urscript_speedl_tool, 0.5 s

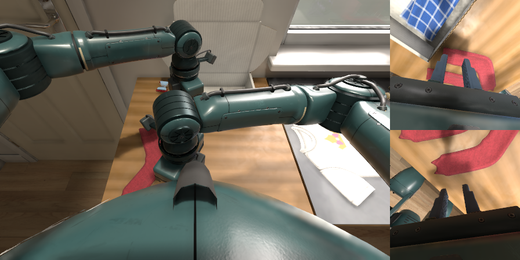R -27 417 180, 0 100 -1, 46 1 89, 30. L -23 417 399, 0 100 -1, 46 -1 -89, 30. Base. Head 0 53. Camera 530, 0 80 60, 100 0 0

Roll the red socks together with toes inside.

speedl(in_tool([0.000, 0.000, 0.000, 0.00, 0.00, 0.00]), a=5) # right
rq_move(186) # right
speedl(in_tool([0.000, 0.000, 0.000, 0.00, 0.00, 0.00]), a=5) # left
rq_move(186) # left
set_base([-0.029, 0.081, 0.001])
set_head([0.00, 0.00])
